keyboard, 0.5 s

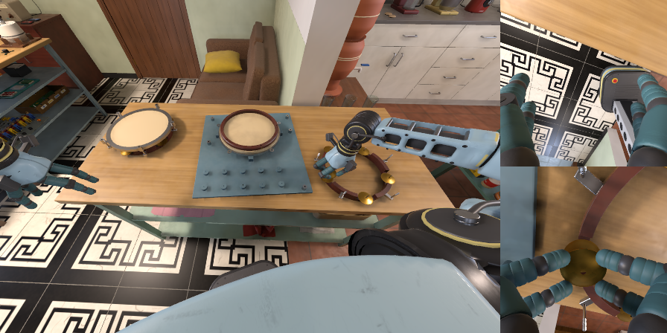R 289 513 331, 0 100 0, 96 0 28, 22, tips 18 -19 109, 19 19 109, -19 19 109, -19 -19 109. L -491 395 200, 0 100 0, 95 0 30, 112, tips 19 66 131, 19 -66 131, -19 -66 131, -19 66 131. Base. Head -18 54. Camera 548, 0 81 58, 100 0 0

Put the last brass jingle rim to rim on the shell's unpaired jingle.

R> a1 f16 s1 x15
